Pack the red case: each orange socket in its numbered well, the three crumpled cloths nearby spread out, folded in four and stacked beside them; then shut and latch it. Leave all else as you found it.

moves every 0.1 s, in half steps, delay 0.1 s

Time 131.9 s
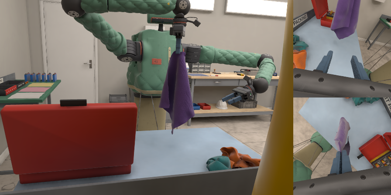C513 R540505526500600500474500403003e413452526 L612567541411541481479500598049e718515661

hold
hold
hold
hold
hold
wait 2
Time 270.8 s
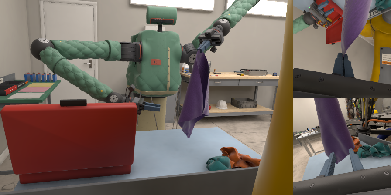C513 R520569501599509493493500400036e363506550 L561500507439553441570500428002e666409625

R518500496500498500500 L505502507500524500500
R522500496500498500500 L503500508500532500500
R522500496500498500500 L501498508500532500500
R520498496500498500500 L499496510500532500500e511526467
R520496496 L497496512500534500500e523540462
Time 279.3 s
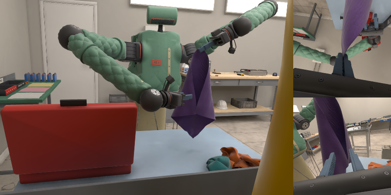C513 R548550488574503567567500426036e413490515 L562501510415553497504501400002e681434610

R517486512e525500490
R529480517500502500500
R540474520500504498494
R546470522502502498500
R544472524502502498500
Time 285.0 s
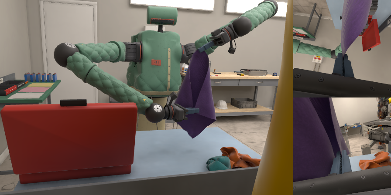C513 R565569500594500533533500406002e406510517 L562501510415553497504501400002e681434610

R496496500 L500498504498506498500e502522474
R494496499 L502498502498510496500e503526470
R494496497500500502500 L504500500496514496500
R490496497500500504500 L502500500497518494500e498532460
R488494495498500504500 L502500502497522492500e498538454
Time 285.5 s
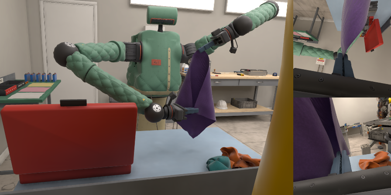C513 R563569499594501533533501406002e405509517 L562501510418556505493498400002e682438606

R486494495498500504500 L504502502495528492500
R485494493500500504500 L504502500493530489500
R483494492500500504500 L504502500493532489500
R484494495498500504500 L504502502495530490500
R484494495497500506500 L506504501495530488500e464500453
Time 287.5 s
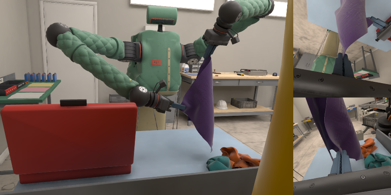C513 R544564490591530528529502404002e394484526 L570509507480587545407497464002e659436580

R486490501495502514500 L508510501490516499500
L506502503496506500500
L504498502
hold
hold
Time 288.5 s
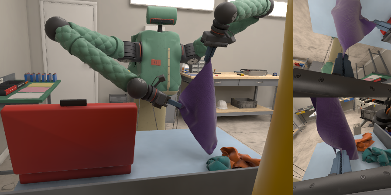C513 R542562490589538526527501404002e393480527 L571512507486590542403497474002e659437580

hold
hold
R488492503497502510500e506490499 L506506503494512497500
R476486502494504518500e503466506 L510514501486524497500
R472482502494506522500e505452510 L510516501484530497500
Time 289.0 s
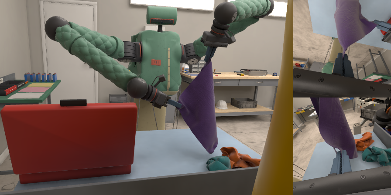C513 R540561490588542524526501404002e392476529 L572513506489591540402497480002e659436580

R472482502494504524500e509452509 L512516501484530497500
R472482500492504525500e513450509 L514518499484530497500
R472482500492504525500e517446510 L514518497486528499500
R474482500494504528500e523444508 L512520499488526499500
R474480500493502530500e529438509 L510520499486526499500
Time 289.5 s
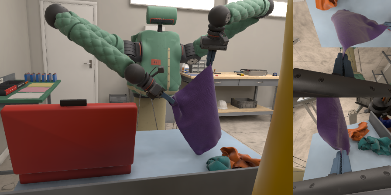C513 R532557489577561518522500402002e393460535 L575518505500596529400498507002e660438580

R474478502493500530500e539432507 L510520501488524501500
R474474502493502532500e541432510 L512518501488524503500
R476472504491500533500e547434508 L510518503490522503500
R476472504491500533500e549436508 L510520503490522503500
R476472502493500534500e548446506 L508522501490522505500
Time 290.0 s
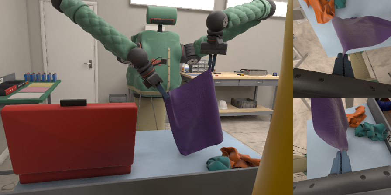C513 R524552489557581512521500402002e401439541 L577524505504598518404499530002e664440581

R476472502493500534500e540462503 L510520501492520505500
R474472500493500534500e538466503 L508520501492520505500
R474470502493500534500e540466501 L508520501490522503500
R474470504493500534500e542470500 L510520501490522503500
R476468502493500534500e542472500 L510518503492520505500
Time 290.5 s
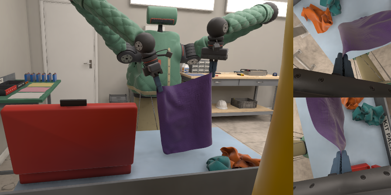C513 R517545488529595506521500402002e408427546 L579531504503600508413499548002e669445583

R478470502493500530500e535484495 L508518503492518505500
R480472502494500528500e527492490 L508516501492518503500
R482478502494500522500e523498488 L506512501494514501500
R486484501496502518500e521502486 L502510502496510502500
R490488503499502512500e516510483 L500506502496508502500
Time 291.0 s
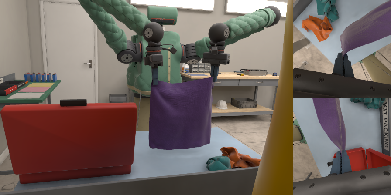C513 R511538488504600500521500402002e413422547 L581536504500600501422500562002e673449584

R494490503499500508500e510516481 L502502502496506502500
hold
hold
R500498502
hold
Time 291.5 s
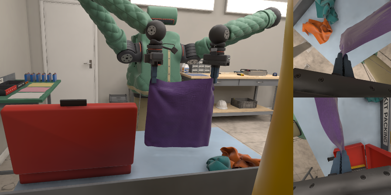C513 R510537488500600500521500402002e412423547 L581537504500600499423500564002e674450585

hold
hold
L500498500
hold
hold
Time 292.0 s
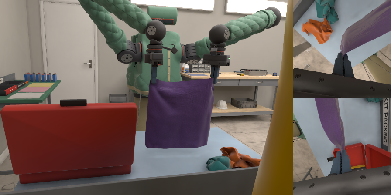C513 R510537488500600500521500402002e412423547 L581537503500600499423500564002e674450585

hold
hold
hold
hold
hold
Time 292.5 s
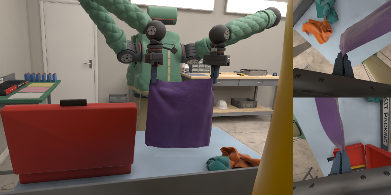C513 R510537488500600500521500402002e412423547 L581537503500600499423500564002e674450585

hold
hold
hold
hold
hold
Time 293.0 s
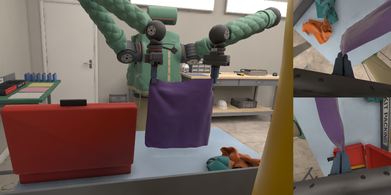C513 R510537488500600500521500402002e412423547 L581537503500600499423500564002e674450585

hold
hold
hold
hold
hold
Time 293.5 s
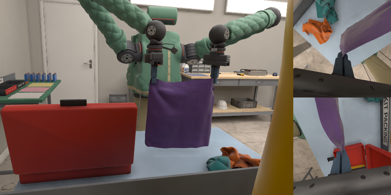C513 R510537488500600500521500402002e412423547 L581537503500600499423500564002e674450585

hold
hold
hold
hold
R500498500e506520480 L500498498
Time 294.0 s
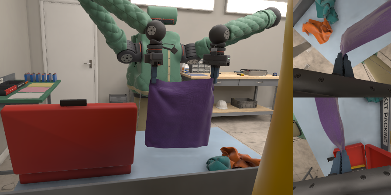C513 R510537488500600500521500402002e412423547 L581537503500600499423500564002e674450585

R499500494e498532474 L501500494
R497504484e491546465 L499504486
R496506478e487554461 L500506478
R496508472e488560459 L500508474
R497508470498500500500e489562461 L500508472
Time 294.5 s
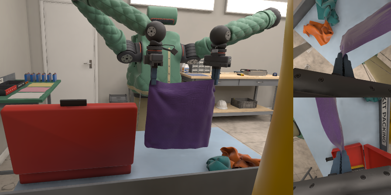C513 R509539483500600500521500402002e408433541 L581539498500600500423500564002e672451582

R497508470e491564461 L501508470
R497506470e493562463 L502508472500500500500
R497506470e497562464 L502508472
R496508472e501560464 L502508472
R497510470e503558464 L503508470
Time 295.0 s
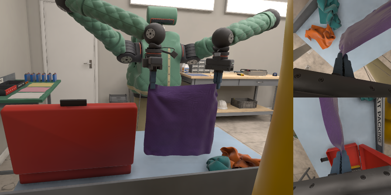C513 R508542474500600500521500402002e403448535 L581542489500600500423500564002e669454577

R496510472e511542471 L502508474
R495512484500500502500e514526479 L499512486500502498500
R496514500 L498516500500504498500
R494520518 L496520518500504500500
R493526534 L495526534500506502500
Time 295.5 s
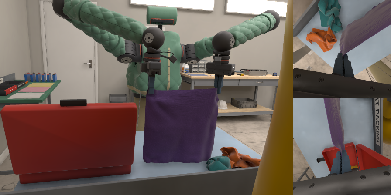C513 R506547471500600500521500402002e401454532 L580547487500600500425500566002e667456574

R492528543e491528491 L494530544500506502500
R492532545e481548488 L492532547500506500500
R490536545e483548488 L492536545500508500500
R490542547 L490540545500508500500
R492542549 L492544549500508500500e503520492
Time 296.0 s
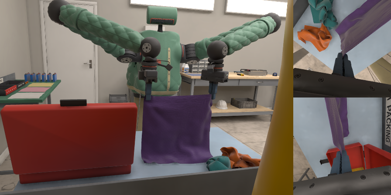C513 R504557482500600500521500402002e394461533 L578557498500600500429500570002e670460575

R491546551 L493546554500508500500
R491546551 L491546551500506500500
R491548551e489542491 L491548551500506500500
R489548551e483558490 L491550553500508500500
R490546547 L492544549500508500500
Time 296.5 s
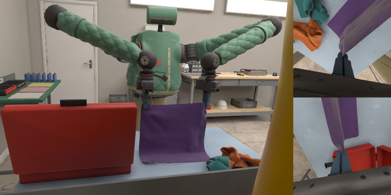C513 R501570495500600500521500402002e389470533 L576571512501600500433500575002e672464575

R493526530 L493524530
L499508512
hold
hold
R502498504
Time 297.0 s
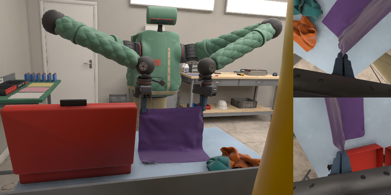C513 R500574499500600500521500402002e388472533 L575574515501600500435500576002e673465574

hold
hold
R500498502
L502498504
hold
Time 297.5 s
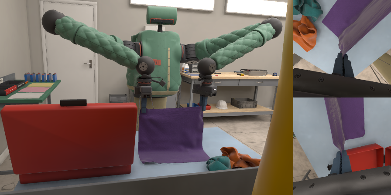C513 R500575499500600500521500402002e387472533 L574574515501600500435500576002e673465574

hold
hold
R498518524 L498518524500504500500e497514490
R492540545e493544493 L492540543500508500500e497522486
R489550553e482566494 L489550553500508500500e497528486
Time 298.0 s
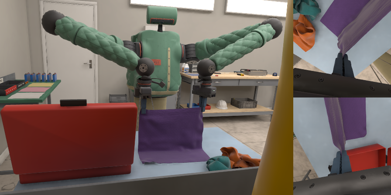C513 R499579503500600500521500402002e386476533 L574579520501600500437500578002e673467574

R489550551 L489548551500508502500e497530486
R490548549e495544493 L491548551500508502500
R492548549e486562497 L493550552500508500500
R491550551e484560499 L491550551500508500500
R489548551e494546497 L489548551500508500500
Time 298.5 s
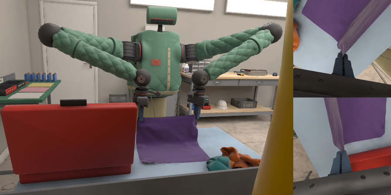C513 R496593516500600500521500402002e381490534 L571593533500600500443500582002e672473571

R489548551e488556501 L491548551500508500500
R492546547e490560501 L492546549500508500500
R492544547e492552501 L492544547500506500500
R492538541e496546502 L492538541500506500500
R493536538e494550503 L495536540500506500500
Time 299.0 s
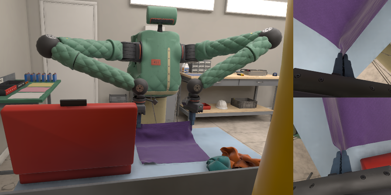C513 R493606529500600500521500402002e377504536 L568605545501600500448500585002e671481567

R493534536 L495534538500506500500
R495532536 L495532534500506502500
R495534536e496540504 L495534536500506502500
R495532534e489554511 L495532536500506500500
R493530534e486560517 L493530534500506500500
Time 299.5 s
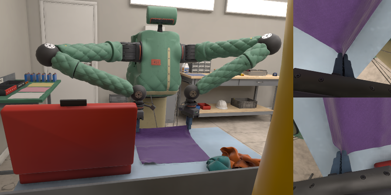C513 R491617539500600500521500402002e374515538 L566616555500600500453500588002e669489564

R493526532e486560519 L495526532500506500500
R495522530e484558521 L495522530500506500500
R498518526e488548517 L496518526
R496514522e493538515 L498514522500504500500
R498510518e495526510 L498510518
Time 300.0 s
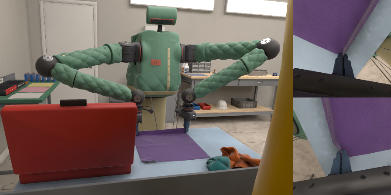C513 R490622545500600500521500402002e370529544 L565622561500600500457500590002e668495562

R499506512e500516504 L499506512500502500500
R499506506 L501504508
R500506504
L502502502
hold
hold
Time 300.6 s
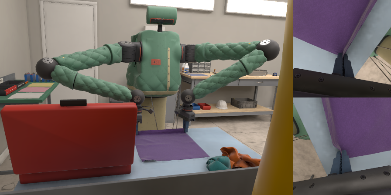C513 R490622546500600499521499402002e370531545 L564622563500600500458500591002e667495561

R500500498 L502498496
R503496492500498500500 L505492490500498500500
R506486482500496500500 L506482482500496500500
R508474475500494500500 L506472474500494500500
R509466469500494500500 L509468469500492500500
R509464465500494502500 L509464465500490500500
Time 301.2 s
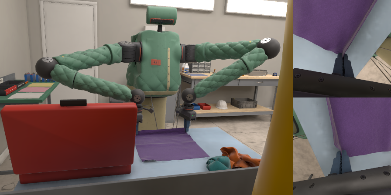C513 R491619541500600500525500403002e370528544 L565618558500600501454500589002e669491563

R509462465500492502500 L509462465500490500500
R511462463500492500500e511476485 L511464465500492500500e505472510
R509464463500492500500e511476485 L509464463498492500500e503472508
R509464463500492500500e513480485 L509464461500490500500e505478508
R509468463502494500500 L509468461502490500500e503484506
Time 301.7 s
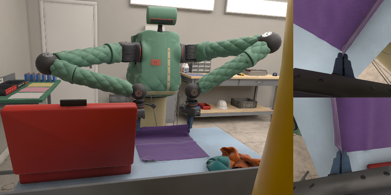C513 R493610531500600500532500405002e372523541 L568609547500600500447500585002e671483566

R512468459502496500500 L510472459502490500500e502488504
R512474455504498502500 L512476457504490500500e502494502
R514478453506498503500 L512478455506488503500e502498502
R514482451508498503500 L512482451508488503500e498502498
R512486453508500503500 L512486453508488501500
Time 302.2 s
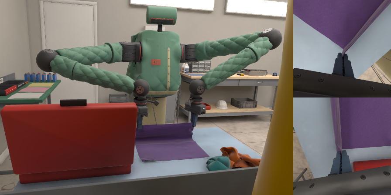C513 R496603518499600505534505406002e377519537 L570603535499600505438496579002e671480568

R510488453508500503500 L512488455508488501500
R510494455508500501500 L512494455508490501500e501538492
R512502455508502503500 L512504455508490501500e507558493
R512512457508504503500 L512514459508490501500e501556488
R512518457508504503500 L512518459508490501500e491544483
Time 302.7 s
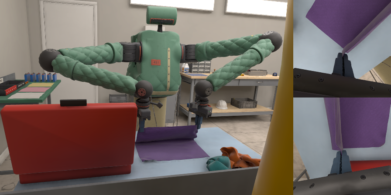C513 R499603505497599513533513407002e383519531 L573602522498599513431489572002e672488567

R510520457508504503500 L510520459508490501500e482532478
R508522459508504503500 L509522461508492501500
R509520461506504503500 L509520461508492501500
R509520463506504503500 L511520463508492501500
R511520465508504503500 L511522465506492501500
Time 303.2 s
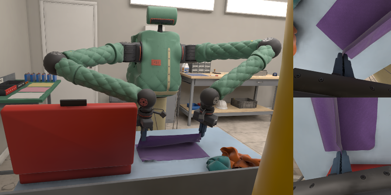C513 R501609493496598520529521407002e391523526 L576608510496598521426483565002e669495563

R509520469508504505500 L509522469506492501500
R506520472506504505500 L508522473508492501500
R506522476506504503500e536514481 L506522476508494499500
R506522478506506503500e538514481 L506522478506494499500e479546484
R506522480506506505500 L506522482506494501500e491562489
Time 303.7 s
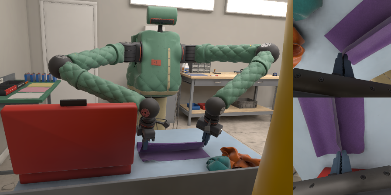C513 R503616484494596527525528407002e398525522 L577615501494596528422478559002e665502559

R506522482506504505500 L508522483506494501500e489560491
R506518482506504503500 L507520485506494501500e479542484
R505516484506504503500 L505516486504494500500
R503510490 L503510490502496498500
R500504496 L503504494502498498500
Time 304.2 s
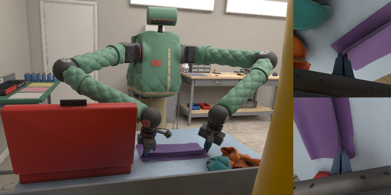C513 R505622479493594533520534408002e403529520 L579621496493594533419475553002e663510557

R500500500
L502500502
hold
hold
R500500502502500502518 L502500500500500500518
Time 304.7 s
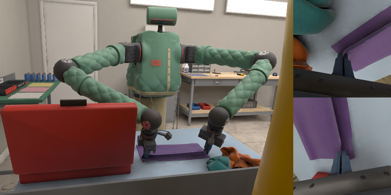C513 R505622478493594533520534408002e404529520 L579622496493594533419475553002e663510557

hold
hold
hold
hold
hold
R502494500 L502492502
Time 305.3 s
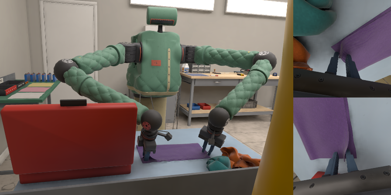C513 R504622478492594534520535408020e404529520 L579622495493594534419475553020e663511557

R504490498 L502488500
R504484496498500498500 L502484496
R505478494 L503478492
R505472490 L503472490
R505466490 L505468492
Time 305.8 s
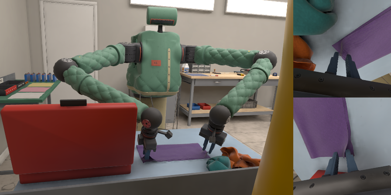C513 R505619476493594533520534408020e404528519 L579617493493594533419475553020e663509557

R505460490 L505464492
R503456492e515484491 L503458494
R502458496e513486493 L500456496
R502458498e513488493 L502456496
R502468500 L502468498
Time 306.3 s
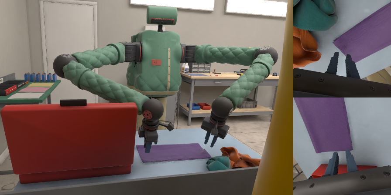C513 R506608474493594533520534408020e404522519 L580607491493594533419475553020e664503558

R502478500 L502480500
hold
hold
hold
hold
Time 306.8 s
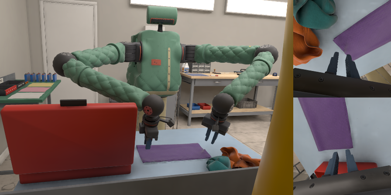C513 R506606474493594533520534408020e404521519 L580605491493594534419475553020e664502558

hold
R502494502
hold
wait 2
R500496502498496498521 L493496505498498500521
R500496502498492498500 L485494509498496500500
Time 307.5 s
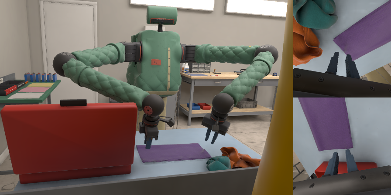C513 R506605473493594533521534408020e403521519 L580605491493594533418475552020e664502558

R502494504498484496500 L475492514494492497500
R502494504499476494500 L464492517492486497500
R502492504497470492500 L456490520492484495500
R502492504497468490500 L452488522490484495500
R502492504497466490500 L448488524490482495500
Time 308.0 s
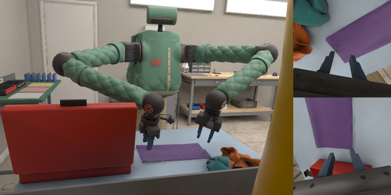C513 R506605474492595530541530414041e403521519 L570603495493596527412481545041e662499557

R502492504497468492500 L450490524490482495500
R502492502497468492500 L450490524490482495500
R502492504497466490500 L450488524490482495500e470484481
R502492504497466490500 L450488524490482497500
R504492504497466490500 L448486524488482497500
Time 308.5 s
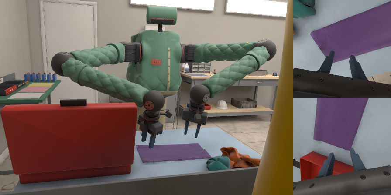C513 R506603474493597524571522433041e401521520 L554601501494599516405489529041e656493553

R504492504499468490500e510502495 L450488524490482495500
R504492504499468492500e510502495 L452490522490482495500
R502494504497468492500e506502497 L448492522490484495500
R502498504497466490500 L444494519490482495500
R500500504497466490500 L438500515490482495500
